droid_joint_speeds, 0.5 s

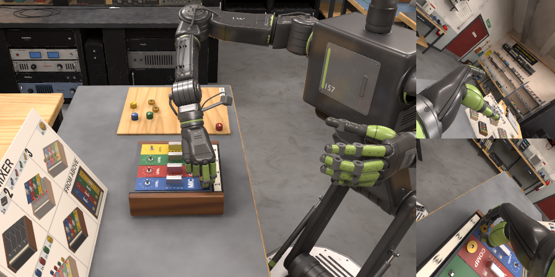R joints 96 45 -111 103 107 -39 -26, 461 -104 89, -2 -1 -100, 29 96 -1, 18, tips 15 31 124, 24 63 125, 6 63 125, -9 40 60, -21 40 54. L joints 21 28 19 138 43 -61 92, 469 255 418, 63 -77 9, -76 -64 -13, 96, tips 15 12 123, 21 -106 124, 4 -106 125, -13 -107 122, -28 -104 102. Torso joints 456. Base. Camera 951 599 782, -48 -68 -55, -82 57 2

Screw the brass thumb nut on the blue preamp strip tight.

[-0.04, 0.04, 0.04, 0.41, -1.51, -0.19, 2.28, 0.97, 0.000, 0.000, 0.000, 0.000, 0.000, 0.000, 0.000, 0.000, 0.000, 0.000, 0.002, -0.002, -0.001, 0.003, -0.006, -0.01, 0.00, 0.00, 0.00, 0.00, 0.01, -0.01, 0.00, 0.000, 0.000, 0.000, 0.000, 0.000, 0.000, 0.000, 0.000, 0.000, 0.000, 0.000, 0.000, 0.000, 0.000, 0.000, 0.003, 0.000, 0.000, 0.000]
